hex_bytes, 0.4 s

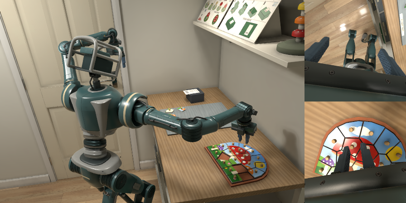R 425 746 993, 15 97 17, 76 -1 -65, 24. L -271 445 1502, 0 100 0, 86 0 -52, 110. Base. Camera 834, -3 44 90, 100 7 0

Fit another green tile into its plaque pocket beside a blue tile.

8E636B7CE80377F7D9C75800800800800800800000800800800
